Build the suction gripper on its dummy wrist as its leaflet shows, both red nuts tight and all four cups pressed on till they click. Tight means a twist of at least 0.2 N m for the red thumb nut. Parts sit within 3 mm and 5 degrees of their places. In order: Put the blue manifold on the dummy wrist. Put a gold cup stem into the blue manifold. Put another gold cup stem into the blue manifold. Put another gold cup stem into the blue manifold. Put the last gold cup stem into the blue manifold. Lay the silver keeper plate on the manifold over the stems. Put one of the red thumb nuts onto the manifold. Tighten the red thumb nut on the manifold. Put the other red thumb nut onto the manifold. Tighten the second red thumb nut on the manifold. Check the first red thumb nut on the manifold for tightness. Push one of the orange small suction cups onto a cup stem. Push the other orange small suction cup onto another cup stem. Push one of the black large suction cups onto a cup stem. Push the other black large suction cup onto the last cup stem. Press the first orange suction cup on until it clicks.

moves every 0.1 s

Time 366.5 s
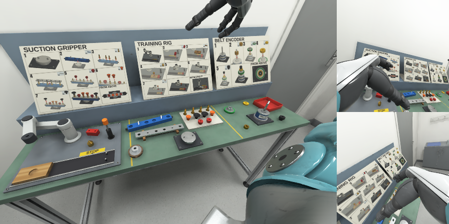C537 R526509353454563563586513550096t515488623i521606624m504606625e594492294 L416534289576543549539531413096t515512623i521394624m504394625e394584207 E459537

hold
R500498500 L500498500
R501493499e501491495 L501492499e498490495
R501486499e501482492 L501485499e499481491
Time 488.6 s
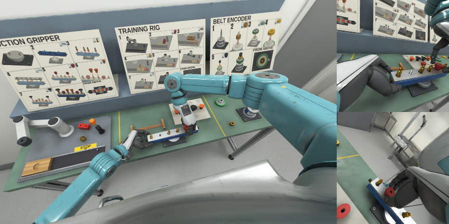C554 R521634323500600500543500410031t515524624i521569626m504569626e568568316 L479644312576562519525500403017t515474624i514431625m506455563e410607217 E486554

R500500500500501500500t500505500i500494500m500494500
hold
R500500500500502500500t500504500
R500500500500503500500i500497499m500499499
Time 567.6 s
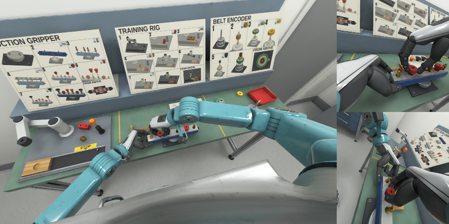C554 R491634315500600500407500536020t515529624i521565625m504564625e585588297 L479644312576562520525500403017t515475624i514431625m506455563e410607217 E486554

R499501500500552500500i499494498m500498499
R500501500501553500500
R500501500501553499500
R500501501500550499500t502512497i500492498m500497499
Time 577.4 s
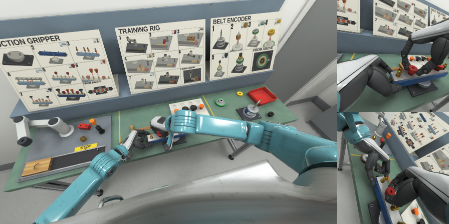C554 R491635315500600500429500570019t514530624i522564625m504564624e582594292 L479644312576562520525500403017t515475624i514431625m506455563e410607217 E486554

R500499500500528500500t504530488i499481493
R500500501500529500500t507532486i498479492m500489496
R500500501500529500500e476514489
R500500501500529499500t511531487
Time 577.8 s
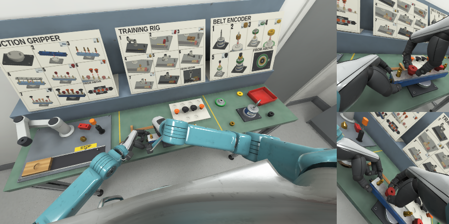C554 R490634315499600500464500593018t509531623i522563625m504564625e573601286 L479644312576562520525500403017t515475624i514431625m506455563e410607217 E486554

R501500501500529499500t512529488i498482493m500490496
R501500500501528500500t513528489i498483493
R501500500501518500500t514526490i498485494m500491497
Rt513524491m501492497
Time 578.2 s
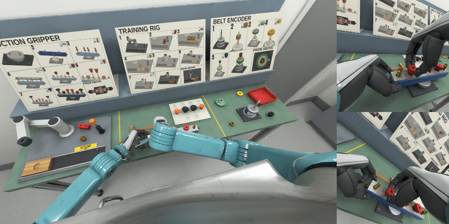C554 R491634315499600500495499600018t510531623i522563625m503563625e563606282 L479644312576562520525500403017t515475624i514431625m506455563e410607217 E486554

Ri498485494m501493497
Rt513523492i498485495
Rt510517494i499489496m500495498
Rt503506499i500496499m500499500
Rt499500500i501500500m500501501
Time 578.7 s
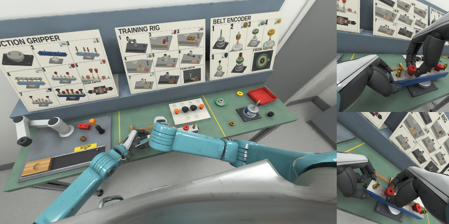C554 R491634315500600501495499600019t511530623i522565625m504563624e563606282 L478644312576562520525500403017t515475624i514431625m506455563e410607217 E486554

Rt499499500i500501500m500502500
R499500499500498500500t500499500i500501500m500503500
R499500500500491500500t500498500i500502500m500503500
R500500500500484500500t501495500i500504500m500505500
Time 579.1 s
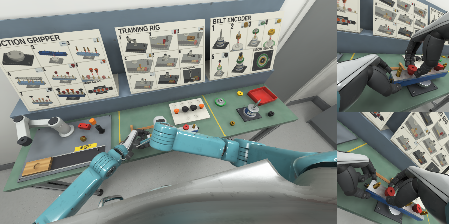C554 R490634315500600500489499599024t510528624i522567625m504566625e564605282 L479644312576562520525500403017t515475624i514431625m506455563e410607217 E486554

R500500500500480500500t504495500i500505500
R500500500500478500500i499502500e521489512
R500500500500476500500t504499500
R501500500499476500500
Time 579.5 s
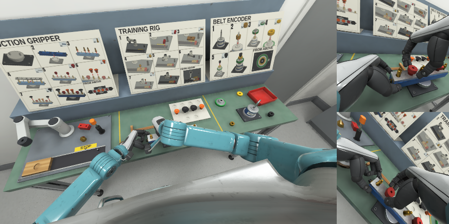C554 R490634315500600501458499591032t514523624i521570625m504570625e573601287 L479644312576562520525500403017t515475624i514431625m506455563e410607217 E486554

R501500499499485500500
R500499500500495500500
hold
Rt500501501
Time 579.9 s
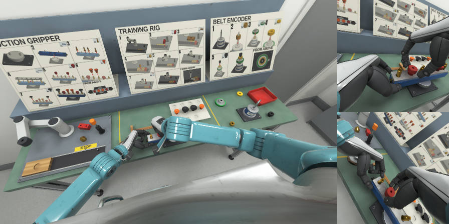C554 R491634315500600500446500584032t515523624i521570625m504570625e576599288 L479644312576562520525500403017t515475624i514431625m506455563e410607217 E486554

Ri500498501m500498501
Rt500507500i500496500m500496500
R499500499t500505500i500495500m500496500
Rt500505500i500494500m500495500
R499500500t501499500i500495500m500495500
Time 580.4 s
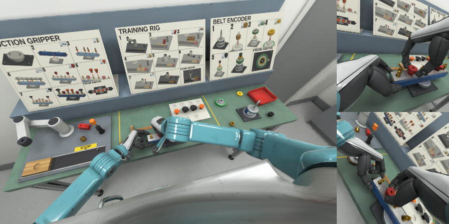C554 R490634315500600500446500584024t514528624i521566626m504566625e576599288 L479644312576562520525500403017t515475624i514431625m506455563e410607217 E486554

Ri500500499m500495500
R500501500500503500500t502514496i500491497m500497498
R500501499500515500500t503528491i499484494m501494497
R500500500500527500500t503528490i499483494m501494496
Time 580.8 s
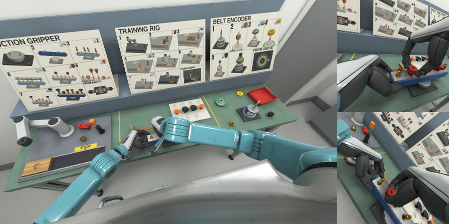C554 R490635315500600500454500589020t515529624i521563625m504564625e573601287 L478644312576562520525500403017t515475624i514431625m506455563e410607217 E486554

R499500501500533500500t503527490i499483494m501492496e469513487
R500500501500533500500t506529489i499481493m500489496
R501499501501521500500t509531487i498481493m500488496
Rt512532486m500487495
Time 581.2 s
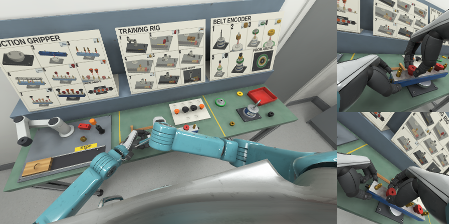C554 R490634315499600500494500600018t510531624i522561625m504566625e563606282 L479644312576562520525500403017t515475624i514431625m506455563e410607217 E486554

Rt511530488i498484494m500487495
Rt510527489i498485494m500488495 Lt502465486
Rt504519493i499489496m500491496
Rt496505499i499497499m501497499
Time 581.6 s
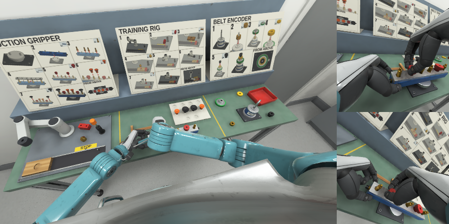C554 R489634315499600501495499600012t522536622i521560624m504565625e562606282 L479644312576561520525500403017t515475624i514431625m506455563e410607217 E486554

Rt491495501i500502500m501501500
Rt491495501i500502500m501502500
R503501500499498499500t492495500i500503500m500502500
R503501500500491499500t495497500i500502500m500502500
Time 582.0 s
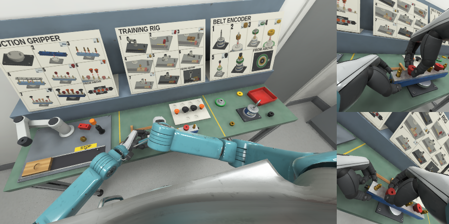C554 R490634315500600500494500600023t514528624i522564625m505568625e562606282 L479644312576562520525500403017t515475624i514431625m506455563e410607217 E486554

R502500500500483500500t498495500i500504500m500504500
R502500500500474500500t500495500i500505500m500502500
R501500500500467500500t502497500i499505500e532485517
R501500500500465500500i499503500
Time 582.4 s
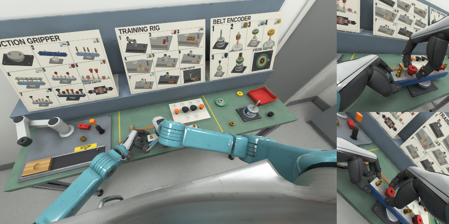C554 R491635315500600501460500592032t513524624i521569625m505570625e572602286 L479644312576562520525500403017t515475624i514431625m506455563e410607217 E486554

R501499500499465500500i500501500
R500499500499468501500
R500499500500473501500
R500499500500484501500
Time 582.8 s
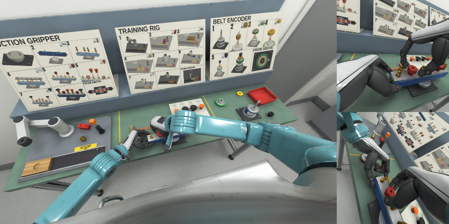C554 R491634315500600501424500564032t515524624i521570625m504570625e582594293 L479644312576562520525500403017t515475624i514431625m506455563e410607217 E486554

hold
R500500500
hold
Rt501502500i500498500m500497500
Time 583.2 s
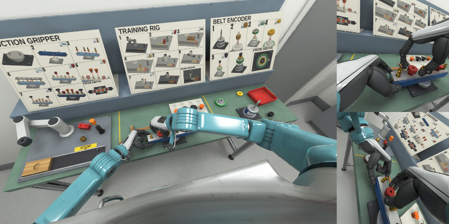C554 R491634315500600500421499561032t515524624i521570625m504570625e583593293 L479644312576562520525500403017t515475624i514431625m506455563e410607217 E486554

Rt501507500i500493500m500495500
Rt500509500i500491500m500495500
R500500499t500503500i500496500m500495500
Rt500498500i500501500m500495500
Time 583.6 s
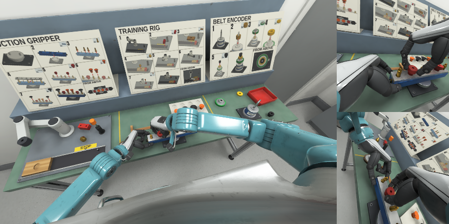C554 R491634315499600500421499561023t515528624i522566626m505565626e583593293 L479644312576562520525500403017t515475624i514431625m506455563e410607217 E486554

Rt501512496i499491497m500496498
R500501500500502499500t503526491i499482494m500493497
R500501500500512499500t503528490i499480493m500492496
R499500500500523500500t502524492i499483494
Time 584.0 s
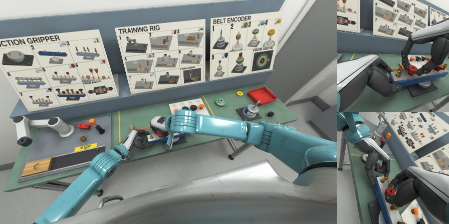C554 R491634315500600500429500570019t514530624i522564625m504563625e582595292 L479644312576562520525500403017t515475624i514431625m506455563e410607217 E486554

R499500500500528500500t503524492e482515488
R500500500500529500500t506525491i498483494
R500500500500529500500t509528489i498482493m500491496
R501500501500529500500t511529488i498481493m500490496
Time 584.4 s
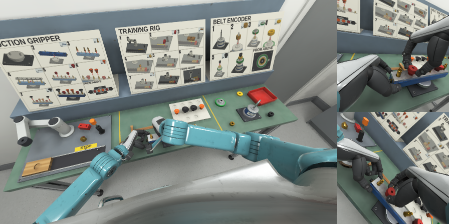C554 R490635315499600500464500593018t509531623i523562625m504565625e573601286 L479644312576562520525500403017t515475624i514431625m506455563e410607217 E486554

R502500501501529499500t511530488m501488495
R502500501501528499500t512528489i497483494
R502500501500518499500t510527489m501488495
R503500501500507499500t509526490i496486494
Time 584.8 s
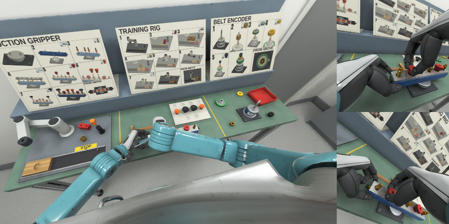C554 R490634315499600500494500600013t520535623i523559624m504566625e563606281 L479644312576561520525500403017t515475624i514431625m506455563e411607217 E486554

Rt503522491i497488495
Rt496517493i498488495m500484494
Rt495506498i499491497m500489496
Rt497499501i500498499m500498499
